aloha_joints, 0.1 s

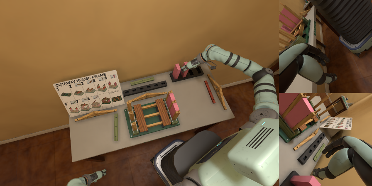R joints 43 68 -34 96 115 -72 -28, 510 -288 269, 19 -6 -98, 34 94 1, 41, tips 12 12 105, 17 67 106, 3 66 105. L joints 12 50 10 54 124 -127 -75, 319 533 65, 0 0 -100, 3 100 0, 31, tips 13 -17 105, 18 -61 106, 4 -61 105. Torso joints 323. Base. Camera 208 296 1175, 35 -23 -91, -58 -81 -2
[0.212, 0.881, 0.176, 0.943, 2.162, -2.214, -1.314, 0.39, 0.013, -0.017, 0.105, 0.018, -0.061, 0.106, 0.004, -0.061, 0.105, 0.754, 1.189, -0.594, 1.668, 2.011, -1.258, -0.488, 0.51, 0.012, 0.012, 0.105, 0.017, 0.067, 0.106, 0.003, 0.066, 0.105, 0.323, 0.000, 0.000, 0.000]

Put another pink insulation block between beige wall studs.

[0.212, 0.881, 0.176, 0.943, 2.161, -2.214, -1.315, 0.39, 0.013, -0.017, 0.105, 0.019, -0.062, 0.106, 0.004, -0.061, 0.105, 0.769, 1.133, -0.586, 1.455, 2.060, -1.306, -0.656, 0.51, 0.012, 0.013, 0.105, 0.017, 0.066, 0.106, 0.003, 0.066, 0.106, 0.323, 0.000, 0.000, 0.000]
